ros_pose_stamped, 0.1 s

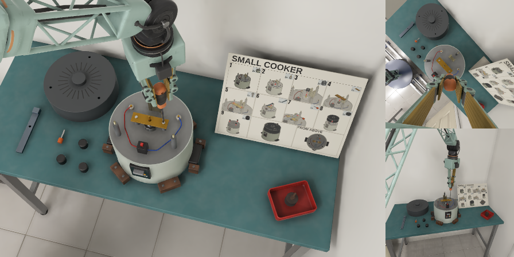R 724 -458 1124, 2 0 -100, 63 -78 1, 32. Base. Camera 168 -679 2141, 43 10 -90, 24 -97 0
pose: {position: {x: 0.7242, y: -0.4584, z: 1.1237}, orientation: {x: 0.943, y: 0.333, z: 0.010, w: 0.004}}
gripper: {position: 0.0315}
base: {forward: 0.0000, left: 0.0000, turn_left: 0.000}

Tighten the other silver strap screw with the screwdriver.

pose: {position: {x: 0.7254, y: -0.4591, z: 1.1237}, orientation: {x: 0.871, y: 0.492, z: 0.011, w: 0.002}}
gripper: {position: 0.0004}
